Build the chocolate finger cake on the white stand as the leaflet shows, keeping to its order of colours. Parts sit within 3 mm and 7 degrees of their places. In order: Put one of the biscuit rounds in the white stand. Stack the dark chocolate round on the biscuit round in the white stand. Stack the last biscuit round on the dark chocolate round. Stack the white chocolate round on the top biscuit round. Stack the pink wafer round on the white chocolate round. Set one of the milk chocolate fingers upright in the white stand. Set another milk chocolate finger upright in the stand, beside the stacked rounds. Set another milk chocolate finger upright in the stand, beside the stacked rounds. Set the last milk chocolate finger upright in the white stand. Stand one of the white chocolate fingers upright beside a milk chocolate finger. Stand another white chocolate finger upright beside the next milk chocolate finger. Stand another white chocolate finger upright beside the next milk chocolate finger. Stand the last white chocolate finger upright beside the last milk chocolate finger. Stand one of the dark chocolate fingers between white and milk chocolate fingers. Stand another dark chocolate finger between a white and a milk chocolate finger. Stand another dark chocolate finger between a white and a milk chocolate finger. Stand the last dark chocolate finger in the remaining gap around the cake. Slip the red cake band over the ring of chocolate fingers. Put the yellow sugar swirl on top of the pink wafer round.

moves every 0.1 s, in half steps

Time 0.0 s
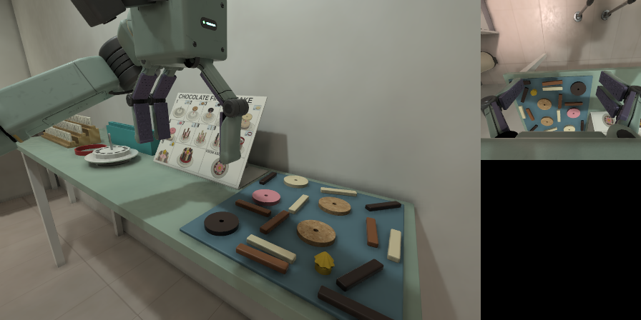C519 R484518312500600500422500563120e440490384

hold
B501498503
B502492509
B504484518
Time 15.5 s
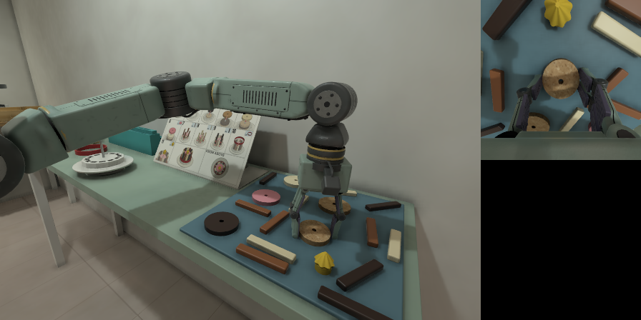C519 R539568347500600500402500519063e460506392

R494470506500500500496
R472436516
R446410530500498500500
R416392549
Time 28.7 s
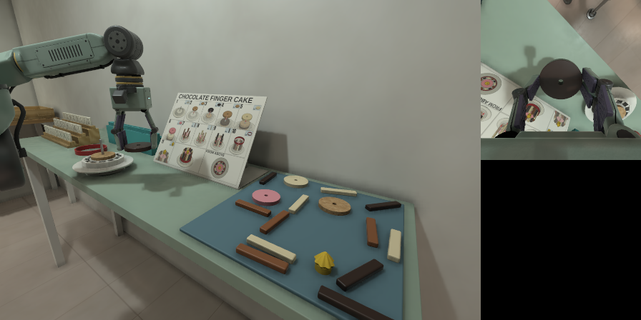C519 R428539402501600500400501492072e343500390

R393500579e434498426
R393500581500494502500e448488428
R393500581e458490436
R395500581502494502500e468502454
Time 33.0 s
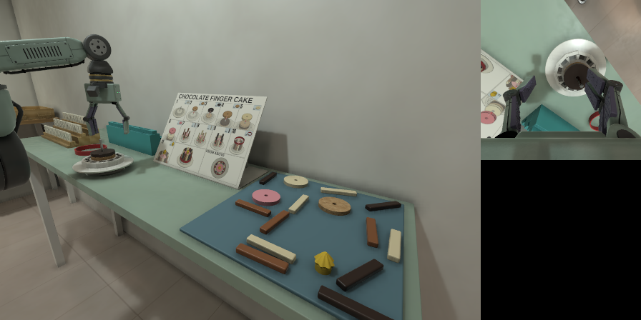C519 R396536432499600500401499484088e331496373

R622508455e542470540
R620518455
R622522453e554492558
R622522455e560512572
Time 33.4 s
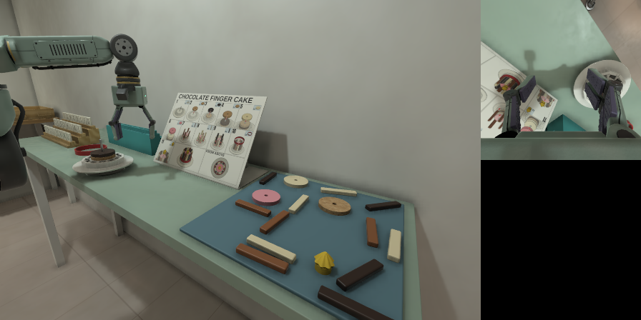C519 R418538424499600500401499484088e341491383

R622522455e568510572
R624522455e578512571
R622522455e588518571
R620522455500500498500e596512563
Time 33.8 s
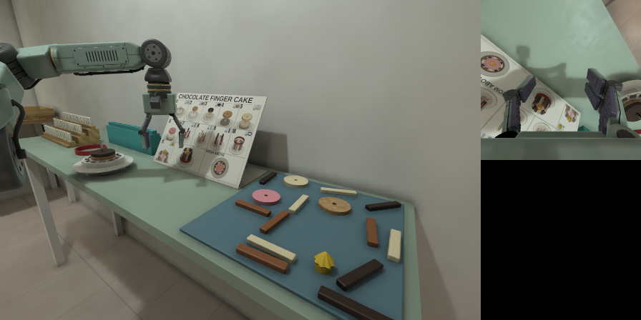C519 R446543413499600499401499484088e358493398

R620522457e602506553
R622520455e612520553
R622520455e616524547
R622522455e620506531
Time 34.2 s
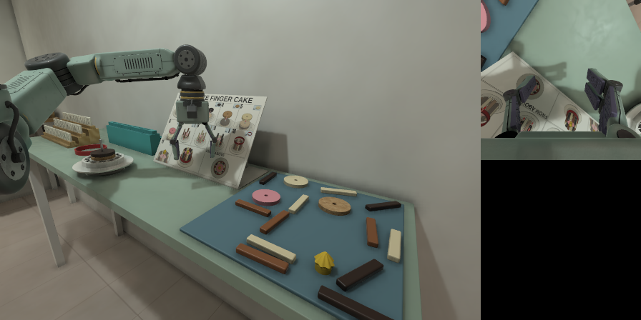C519 R471548403499600499401499484088e382496409

R624522455e622500519
R620520457e622502509
R622520457e624504501
R622522457
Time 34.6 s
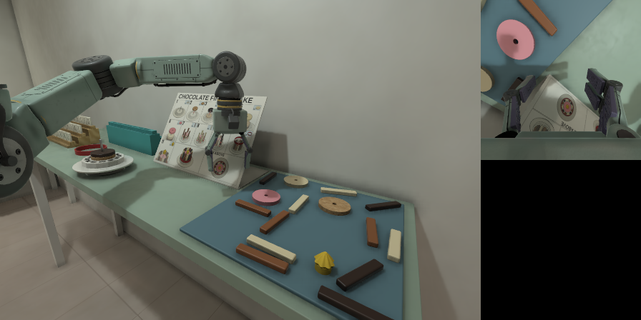C519 R493552395499600499401499484088e408496411

R624522457
R624522459
R624520463
R624520465
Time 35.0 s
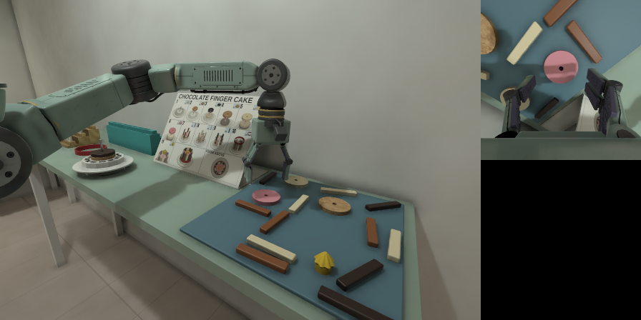C519 R522556385499600499401499484088e434499406

R626522467
R624522471
R620520473
R612520473
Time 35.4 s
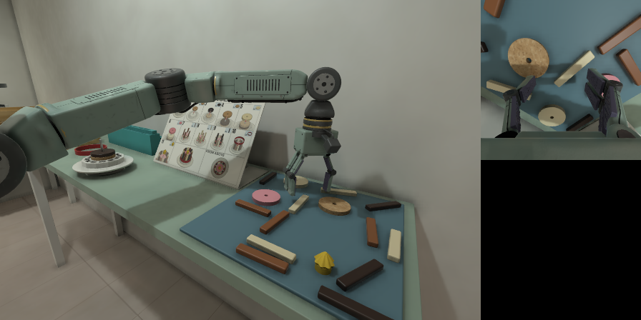C519 R547561377499600499401498484088e459505392

R588516479
R552512490
R526504498
hold
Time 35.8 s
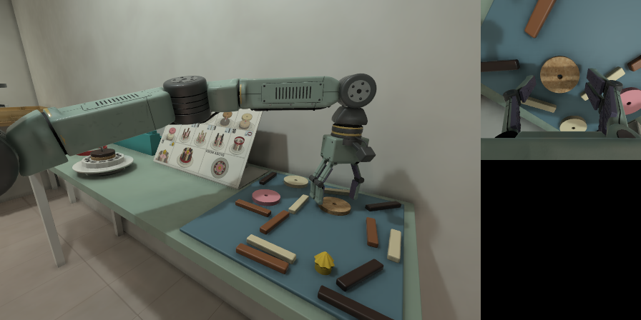C519 R560563374499600499401499484088e471508381

R502500504
hold
hold
hold
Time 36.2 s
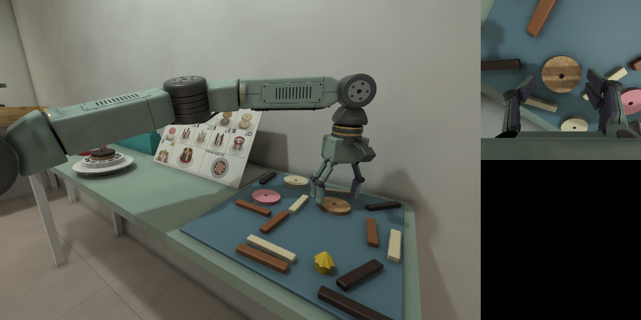C519 R560563374500600500401500484088e470508382

R498510500
R498520498
R498524498
R500522500
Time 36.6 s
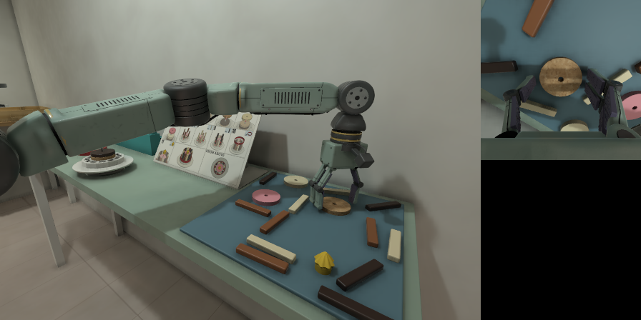C519 R560567374500600500401500484088e470510383

R500514500
hold
hold
R500500500500500500472
R500500500
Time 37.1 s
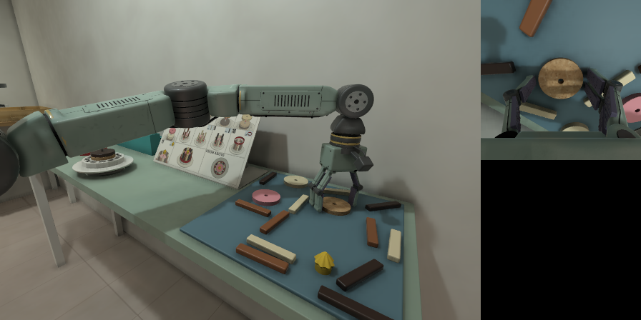C519 R560568374500600500401500484087e470510383

hold
hold
hold
hold
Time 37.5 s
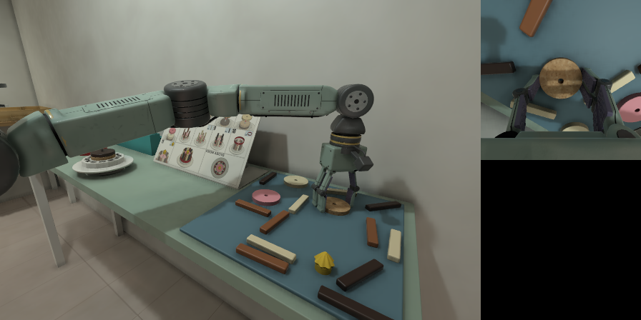C519 R560568374500600500401500484069e470510383

hold
hold
hold
hold
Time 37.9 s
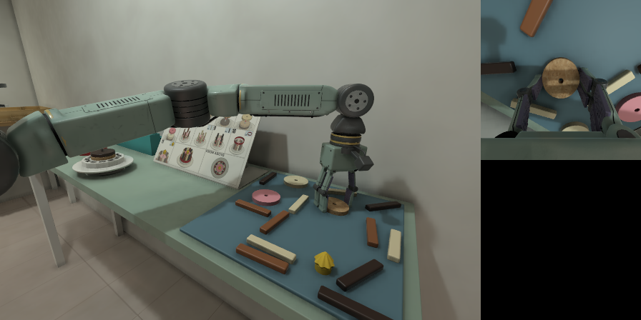C519 R560568374500600500401500484062e470510383

hold
R498490500500500500497
R492472502
R470440508
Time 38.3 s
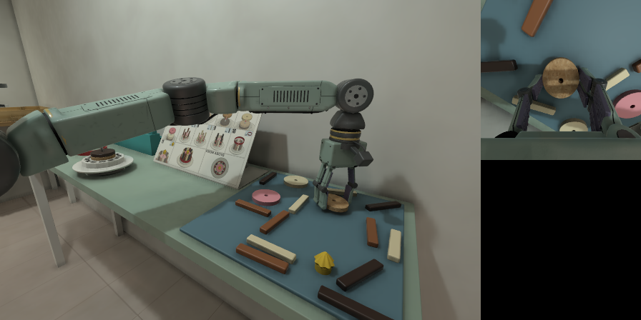C519 R559564374500600500401500484061e469509383

R444414516
R414398525
R392396529
R378414533
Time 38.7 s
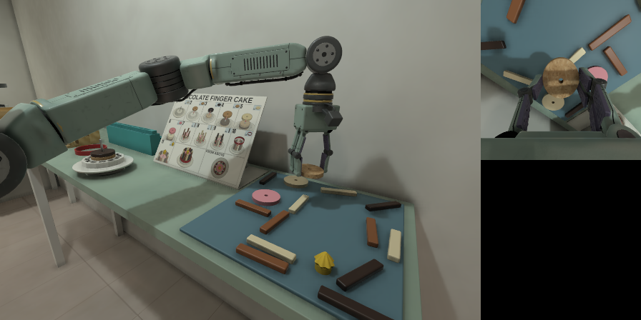C519 R540544379501600500401501484061e454497393

R376440535
R376470537
R380490537
R378498539
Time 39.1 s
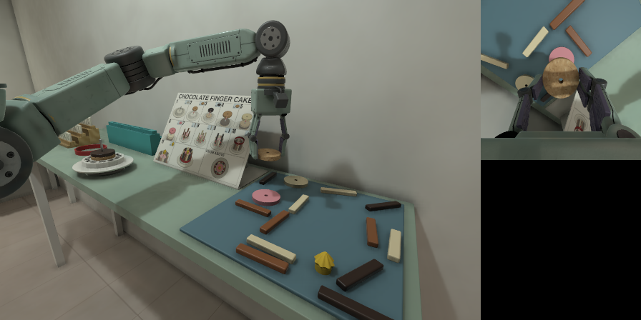C519 R515538387501600500401501484061e430491404

R378500541e380492527
R378500543
R378500545
R382500545
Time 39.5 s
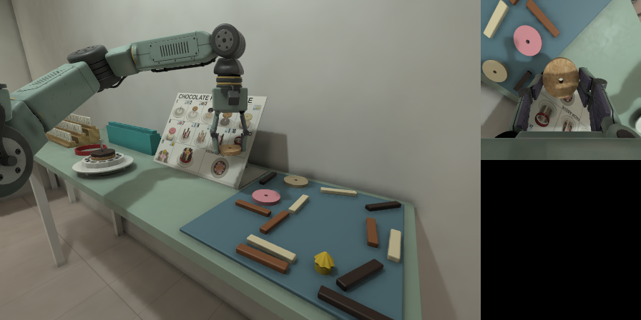C519 R490538396501600500401501484061e405491409

R380502545
R380500545
R380500545
R382500545
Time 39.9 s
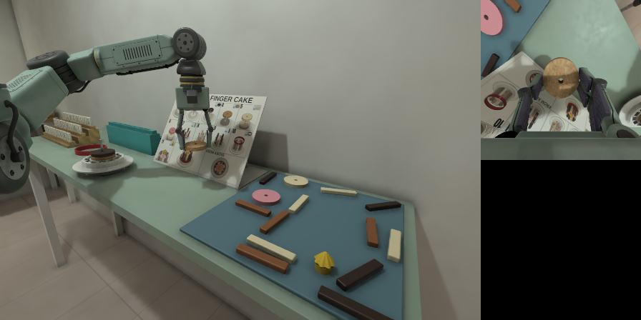C519 R469538404501600500401501484061e380494408

R380500545
R380500545
R380500545e400518453
R380500547e402494437
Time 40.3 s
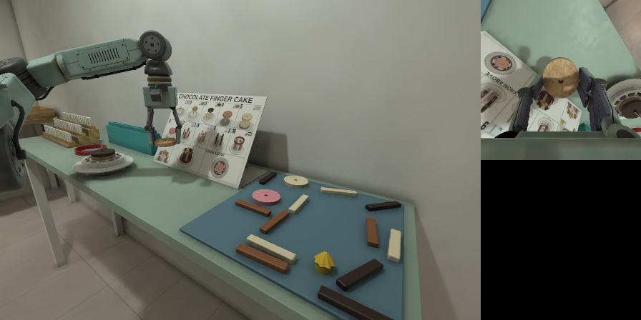C519 R445538413501600500401501484061e358500401

R378500547e410494433
R380500545e420502435
R382502545e430496430
R384500545e440498434
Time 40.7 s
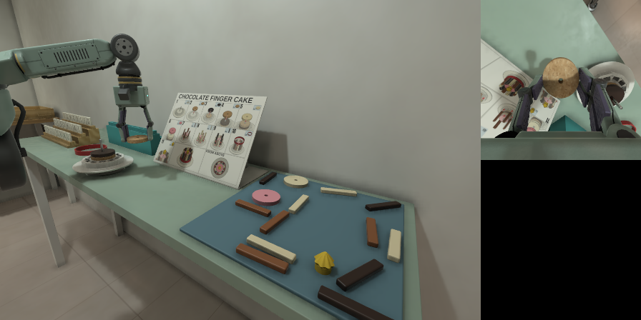C519 R417539424501600499401500484061e340499387

R382498543e448504440
R382500543e456492438
R382500545e464492444
R390500541e472504458
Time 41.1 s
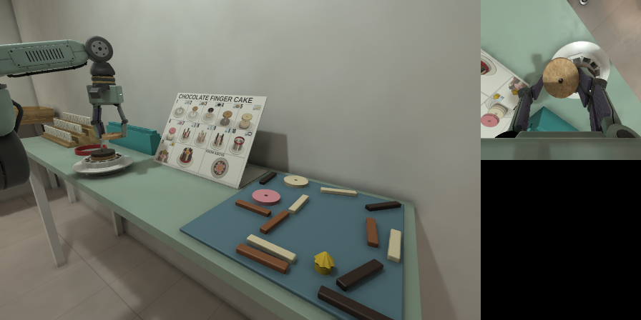C519 R392538434501600499401501484061e330499374

R406500535
R436506524
R468508514
R488506506
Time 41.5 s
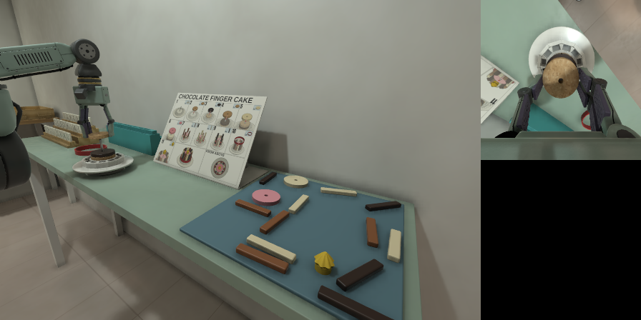C519 R381539438501600499401500484061e326501370

hold
hold
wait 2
R500502502
R500506502
